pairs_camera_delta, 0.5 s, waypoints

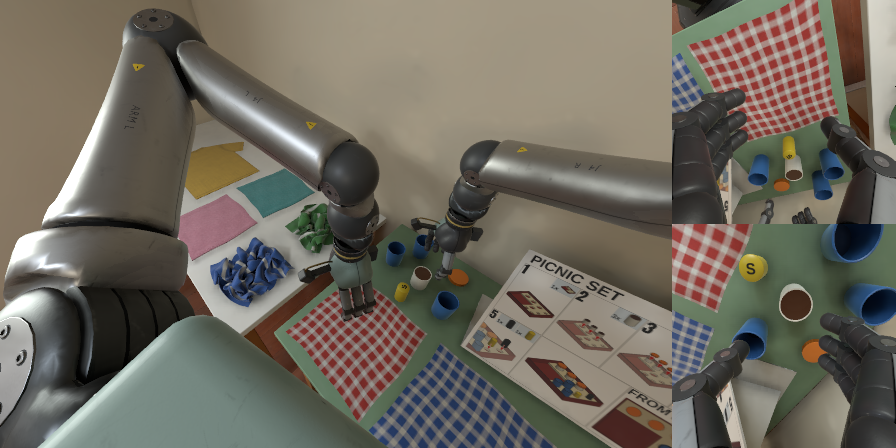R 269 96 636, 0 69 72, 20 -71 68, 69, tips 0 -44 145, 23 42 147, 0 42 147, -23 42 147. L 24 147 523, 0 69 72, -33 -68 65, 73, tips 0 46 145, 23 -44 147, 0 -45 147, -23 -45 147. Base. Head 32 46. Camera 680, 0 -69 -72

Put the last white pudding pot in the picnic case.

R: position x=-3 y=+3 z=+32 rotation rx=+0.0 ry=+2.9 rz=+3.0 grip=-1 thumb thumb_x=+0 thumb_y=+0 thumb_z=+0 index index_x=+0 index_y=+0 index_z=+0 middle middle_x=+0 middle_y=+0 middle_z=+0 ring ring_x=+0 ring_y=+0 ring_z=+0 | L: position x=+0 y=+0 z=+0 grip=+1 thumb thumb_x=+0 thumb_y=+0 thumb_z=+0 index index_x=+0 index_y=+0 index_z=+0 middle middle_x=+0 middle_y=+0 middle_z=+0 | base forward=+0 left=+0 turn_left=+0.0 | head pan=-0.2 tilt=+0.0
